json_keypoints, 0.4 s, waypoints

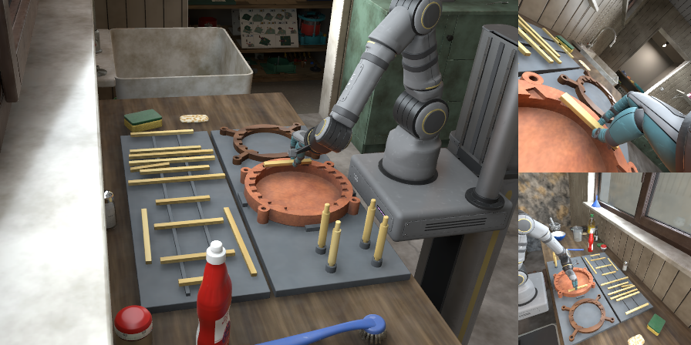R 343 -63 66, 6 -29 -96, 1 -96 29, 1, tips 13 28 105, 13 49 106, 5 34 55. Base. Camera 793 1138 779, -25 -82 -51, -97 25 6
{"arm": {"points": [335.3, -28.1, 181.1, 342.7, -52.9, 63.5, 342.9, -72.6, 69.5], "thumb": [12.7, 28.4, 104.6], "index": [13.2, 48.8, 105.9], "middle": [4.7, 34.3, 54.6]}, "base": [0.0, 0.0, 0.000]}

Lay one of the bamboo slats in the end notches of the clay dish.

{"arm": {"points": [335.0, -26.5, 178.6, 342.4, -51.2, 61.0, 342.5, -70.8, 66.9], "thumb": [13.2, 34.3, 102.9], "index": [13.5, 43.5, 104.7], "middle": [4.6, 34.1, 54.5]}, "base": [-0.1, 0.0, 0.000]}
